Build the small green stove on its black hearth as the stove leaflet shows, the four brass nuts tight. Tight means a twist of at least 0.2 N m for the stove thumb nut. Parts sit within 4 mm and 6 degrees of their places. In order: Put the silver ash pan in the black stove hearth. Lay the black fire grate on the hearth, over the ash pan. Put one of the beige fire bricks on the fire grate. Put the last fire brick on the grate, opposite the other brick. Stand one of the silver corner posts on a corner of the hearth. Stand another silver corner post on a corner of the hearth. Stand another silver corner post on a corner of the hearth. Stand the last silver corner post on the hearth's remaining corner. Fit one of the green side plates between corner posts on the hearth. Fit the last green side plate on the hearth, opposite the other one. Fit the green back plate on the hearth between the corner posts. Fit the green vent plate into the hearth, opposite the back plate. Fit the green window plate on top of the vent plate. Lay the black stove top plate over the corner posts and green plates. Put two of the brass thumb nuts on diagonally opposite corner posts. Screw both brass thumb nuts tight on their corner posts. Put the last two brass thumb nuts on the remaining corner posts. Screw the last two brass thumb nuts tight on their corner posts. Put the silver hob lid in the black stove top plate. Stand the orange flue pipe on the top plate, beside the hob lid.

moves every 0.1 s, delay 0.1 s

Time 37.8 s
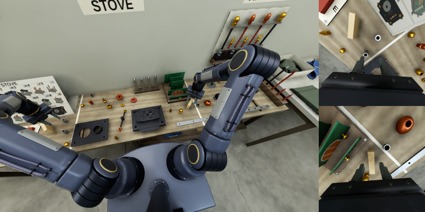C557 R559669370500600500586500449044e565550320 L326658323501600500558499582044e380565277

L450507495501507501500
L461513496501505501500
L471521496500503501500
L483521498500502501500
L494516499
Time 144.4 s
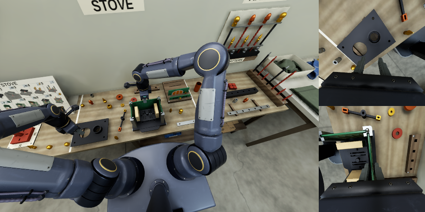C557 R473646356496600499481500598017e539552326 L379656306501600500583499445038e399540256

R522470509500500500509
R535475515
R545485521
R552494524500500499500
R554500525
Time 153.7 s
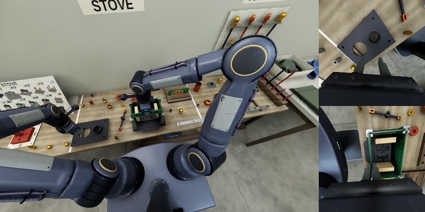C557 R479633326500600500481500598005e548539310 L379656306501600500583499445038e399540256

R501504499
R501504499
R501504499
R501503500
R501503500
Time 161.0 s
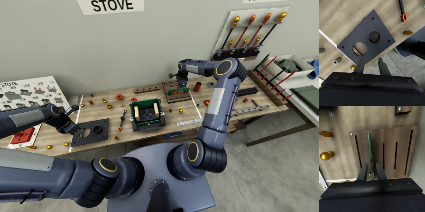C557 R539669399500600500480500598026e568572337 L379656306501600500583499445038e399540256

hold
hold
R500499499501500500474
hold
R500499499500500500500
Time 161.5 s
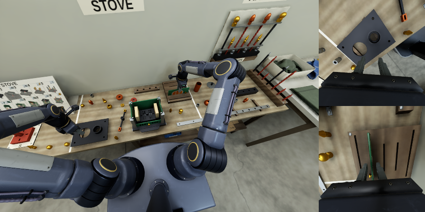C557 R539671399500600500480499598026e568573337 L379656306501600500583499445038e399540256

hold
hold
hold
hold
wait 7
R500491499
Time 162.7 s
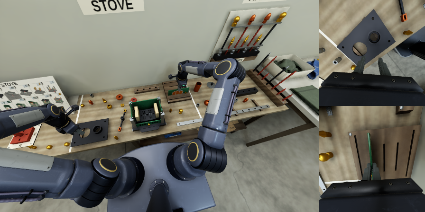C557 R538671399500600500481500598005e567573337 L379656306501600500583499445038e399540256

R500481499
R500465500
R500454499
R499449498
R497449496
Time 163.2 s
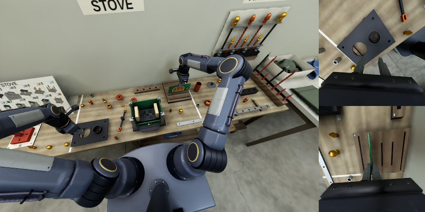C557 R538655399500600500481500598005e567567333 L379656306501600500583499445038e399540256

R493452490
R489455484
R483459478
R477462471
R471467463
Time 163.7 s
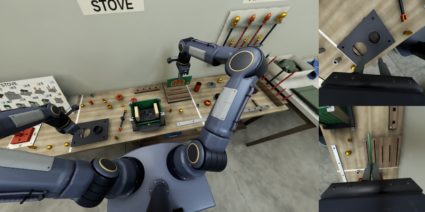C557 R532632391500600500481500598005e566554324 L379656306501600500583499445038e398540256

R468472458
R464478455
R463483454
R463486453
R464487453
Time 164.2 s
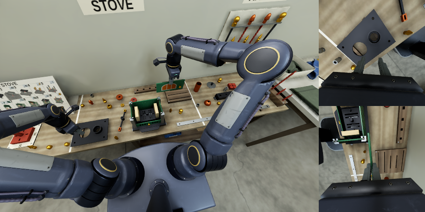C557 R513620368500600500481500598005e563543311 L379656306501600500583499445038e399540256

R463488453e494492489
R462488452
R463489452
R463489452
R466493456
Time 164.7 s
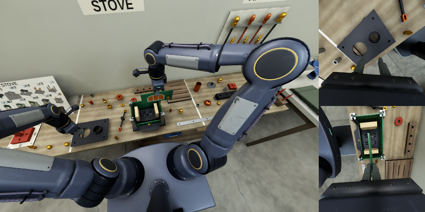C557 R492614342500600500481500598005e559538304 L379656306501600500583499445038e399540256

R467499459
R477510470
R486517480
R494517491
R499512497
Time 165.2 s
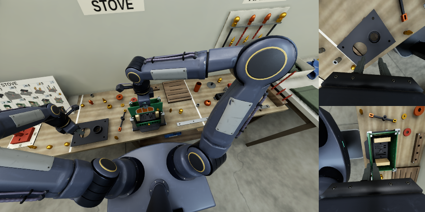C557 R479619326500600500481500598005e552537305 L379656306501600500583499445038e399540256

R501505499
hold
hold
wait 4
R501499500
R502501500
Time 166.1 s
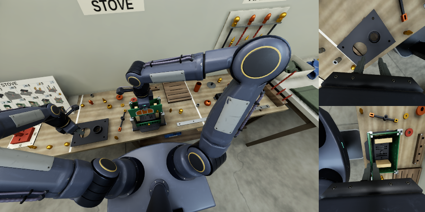C557 R479622326500600500481500598005e550537306 L379656306501600500583499445038e399540256

R503502500
R502503499
R501503499
R501503499
R501503499
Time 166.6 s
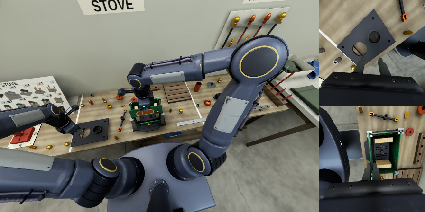C557 R479624326500600500481500598005e550537307 L379656306501600500583499445038e399540256

R501503499
R501503499
R501502499
R501502499
R501503499
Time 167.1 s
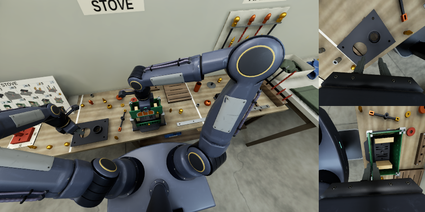C557 R479627326500600500481500598005e549538308 L379656306501600500583499445038e399540256

R501502499
R501501499
R501500499
hold
hold
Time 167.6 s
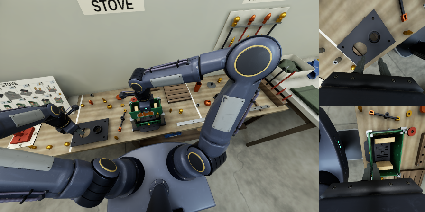C557 R479629326500600500481500598005e549538309 L379656306501600500583499445038e399540256

R501505500
R501513500
R501522499
R501527499
R501527499
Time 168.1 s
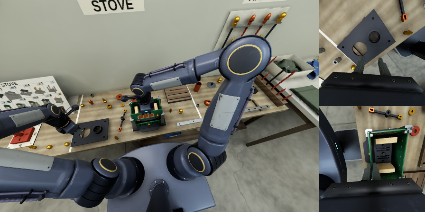C557 R479637326500600500481500598005e547540311 L379656306501600500583499445038e399540256

R501523499
R501517499
R501509499
R501506499
R501504499
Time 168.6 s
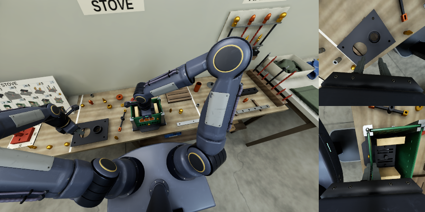C557 R479648326500600500481500598005e542543316 L379656306501600500583499445038e399540256

R501502500
hold
hold
R501498499
hold
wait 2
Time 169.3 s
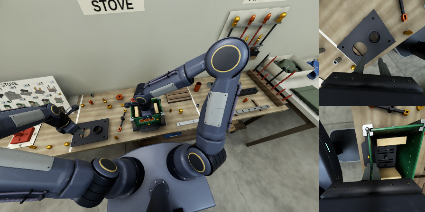C557 R479649326500600500481500598005e542543317 L379656306501600500583499445038e399540256

R501499499500500500512
hold
hold
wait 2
R501500500
hold
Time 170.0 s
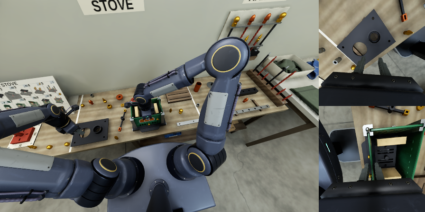C557 R479649326500600500481500598017e541543317 L379656306501600500583499445038e399540256

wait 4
R502499499
hold
hold
R501500499
hold
R501499499 L501499499500499501488
R501493499 L501500501500497501500
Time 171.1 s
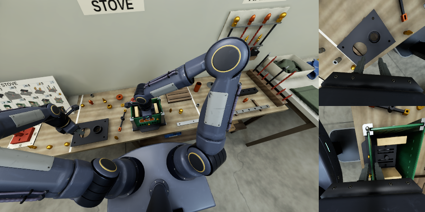C557 R479649326500600500481500598017e542543317 L379656306501600500583499445038e399540256

R502485500500500500529 L502502503500493500500
R512478503 L503505506500486500500
R525474507500501500500 L505507509500479500500
R540478512 L506510512500471500500
R552485516 L506512515500466500500
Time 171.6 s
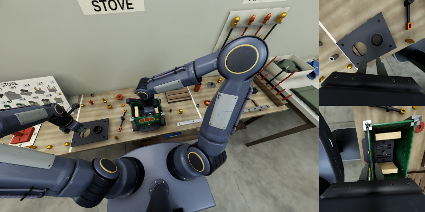C557 R485640328500600500481500598017e549540311 L380659309500600500593499463026e398542259

R559491519500501500500 L506517514500467500500
R560495519 L505521512500472500500
R559497518500501499500 L504524507500481500500
R560497518 L502526504500489501500
R560498518500501500500 L501521501501495501500
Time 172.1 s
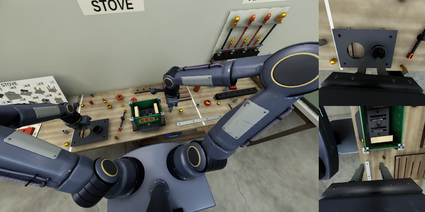C557 R515635338500600500483500599046e567536295 L382669315501600499599499516026e394547271

R559498519 L501513500
R560497519500501499500 L501507499
R559497518501501499500
R559498519
R559498519500501499500
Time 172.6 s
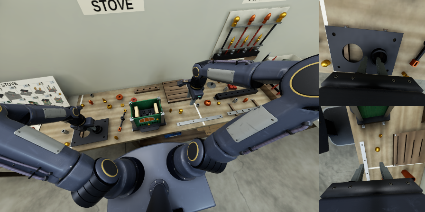C557 R548634348500600500485500599046e572535285 L382676316500600500598500520026e393551276

R559498519500501499500
R560498519
R561498519500501500500 L500499499
R560497518
R558498518501501500500
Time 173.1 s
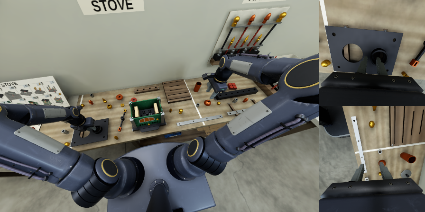C557 R581633359500600500487500599046e577538290 L382676316500600500598500520026e392551276

R560498519
R556502518500501499500
R553506516500501499500
R541514513
R528521509
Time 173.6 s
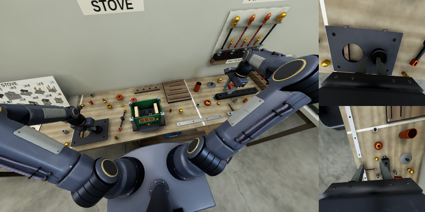C557 R611634368500600499488501599046e585547300 L382676316500600500598500520026e392551276

R514521504e512515509
R505516501
R500508499
R499502499
hold
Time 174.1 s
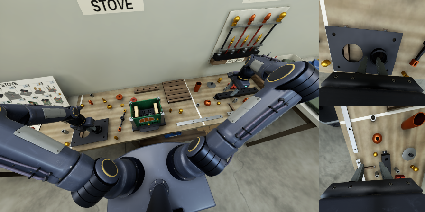C557 R619643371500600500488500599046e590554305 L382676316500600500598500520026e392550276

hold
hold
R499499499
R498499499 L499500499
hold
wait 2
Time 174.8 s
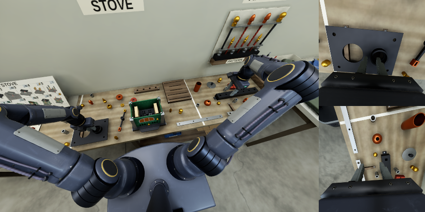C557 R619643371500600500488500599046e590554305 L382676316500600500598500520026e392551276

L499500500
L499501500
L499503499
L499504499
L499504499
L499504500
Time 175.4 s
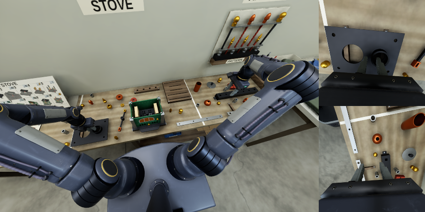C557 R619643371500600500488500599046e590554305 L381678316500600500598500520026e392551277

L499505500
L499505499
L500505499
L500505499
L500505499
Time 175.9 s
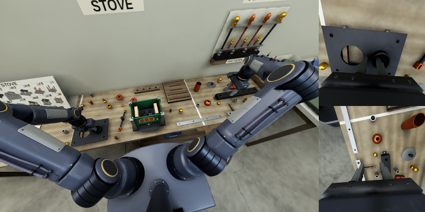C557 R619643371500600500488500599046e590554305 L381681316500600500598500520026e391553279

L499504499
L499504499
L500504499
hold
hold
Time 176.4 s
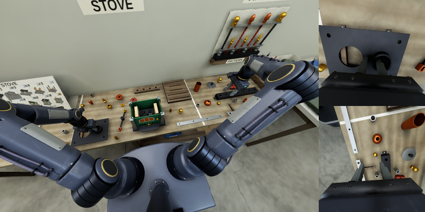C557 R619643371500600500488500599046e590554305 L381683316500600500598500520026e390555280

L500500499500500500474
hold
hold
hold
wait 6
L499494499
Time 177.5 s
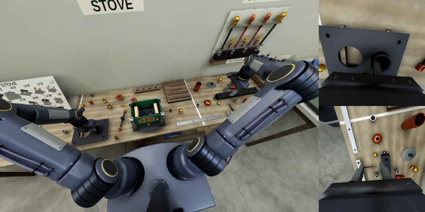C557 R619643371500600500488500599046e590554305 L381683316500600500598500520005e390555281

L499488499
L501474500500500500500
L503461502
L508448503
L514445504
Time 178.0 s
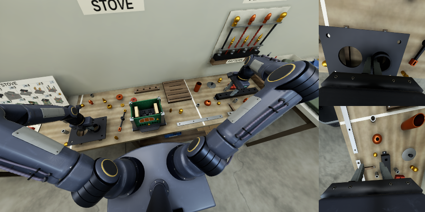C557 R619643371500600500488500599046e590553305 L382672316501600500598499520005e393550275

L521449506
L527454508
L533458510
L538462511
L541466511
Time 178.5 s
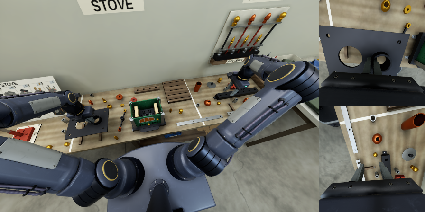C557 R619643371500600500488500599046e590553305 L396649320501600500598499520005e404538263

R500499499 L543469512
L546473513
L547475513
L548476513
L546477512
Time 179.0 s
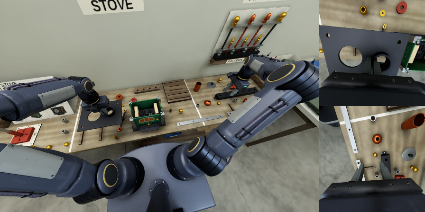C557 R619643371500600500488500599046e590553305 L421636327501600500598499520005e410535261

L546477513
L546477512
L545479512
L541483511
L535491509500501500500e507504522
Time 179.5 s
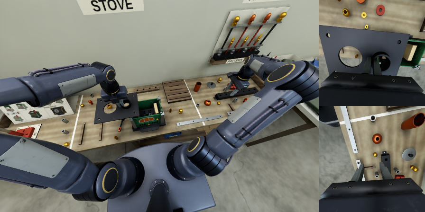C557 R619643371500600500488500599046e590553305 L446626334501600500598500520005e415535268

L529498507
L518506504
L508511501
L501510499
L499504499
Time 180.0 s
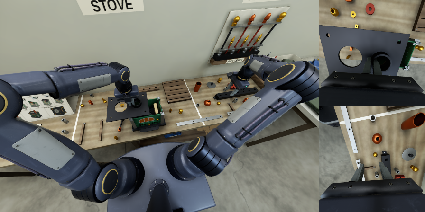C557 R619643371500600500488500599046e590553305 L457631337501600500598499519005e418537278

L499499499
hold
hold
hold
L498495499500500502500
hold
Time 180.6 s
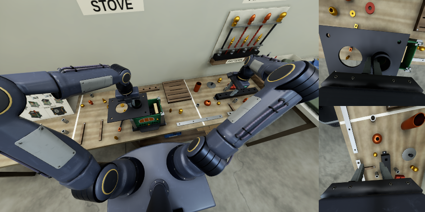C557 R619643371500600500488500599046e590553305 L457633337501600500598499519005e418538279

hold
hold
hold
hold
L499494498
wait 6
L507495500
L516495501
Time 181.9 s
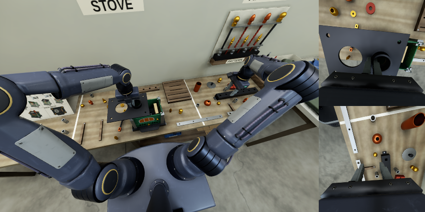C557 R619643371500600500488500599046e590553305 L457633337500600500598500519005e418537279

L530494504
L539495505
L539496505
L531497504501500501500
L523499503
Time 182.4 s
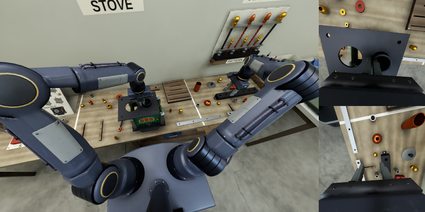C557 R619644371500600500488500599046e590553304 L473633340500600499598500519005e426539287

L517502502
L509504501
L502504499
hold
L499496499
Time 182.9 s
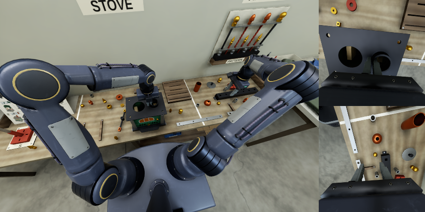C557 R619643371500600500488500599046e589553304 L482637341500600500598500520005e431541292

hold
hold
hold
L498496498
L499498499
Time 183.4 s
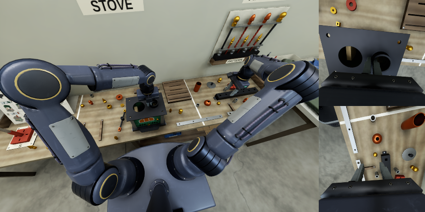C557 R619643371500600500488500599046e590553304 L482637341500600500598500520005e432542293

L499499499
L499499499
L499500498
L499500498
L499500499
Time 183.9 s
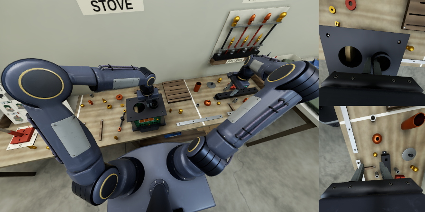C557 R619643371500600500488500599046e590553304 L482640341500600500598500520005e432542294

L499500499
L499500498
L499499498
L499498499
L499498499
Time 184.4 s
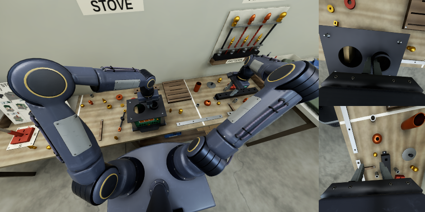C557 R619643371500600500488500599046e590553304 L482643341500600500598500520005e433543295

hold
hold
L499495499500500501500
hold
hold
hold
L499499499500500500515
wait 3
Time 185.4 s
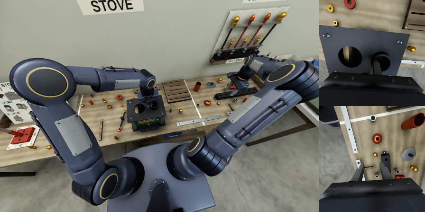C557 R619643371500600500488500599046e590553305 L482643342500600500598500520013e433543296

L499500498
hold
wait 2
R503504504 L499493499
R506510508 L498485498
R508516510 L494476497
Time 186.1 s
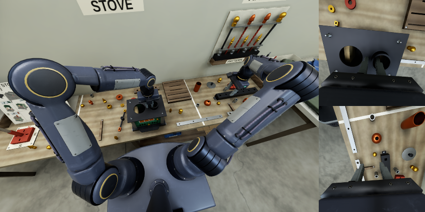C557 R620646373500600500488500599046e591556307 L481640341499600500598501520020e432542294

R507519510 L485472495501499500526
R505528507 L469479490
R503537504 L455489484500499500500
R501541502 L447499482499498500500
R500541501 L444505482
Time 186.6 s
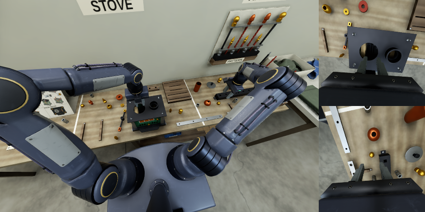C557 R623661377500600500488500599046e594564313 L466631337500600501598500521034e424537283

R500541499 L441509481500498500500
R500535499 L443510481
R500524499 L443510480500498500500
R500515499 L442509481
R499506499 L442509481500498500500
